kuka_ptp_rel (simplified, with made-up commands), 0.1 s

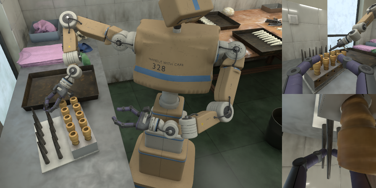R joints 13 108 -51 128 -6 -48 34, 377 -582 118, 70 -41 -58, 51 86 1, 7, tips 0 -12 146, 0 12 146. L joints 50 -2 -49 67 -42 22 126, 410 -187 212, -4 -100 9, -100 4 4, 37, tips 0 27 146, 0 -27 147. Torso joints 494. Base. Camera 1025 70 863, -75 -19 -63, -24 97 0

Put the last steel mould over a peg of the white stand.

R: PTP_REL {A1 -0.25, A2 -0.51, A3 -0.64, A4 -0.38, A5 1.38, A6 -0.10, A7 -1.12}
R: GRIP(0.0)
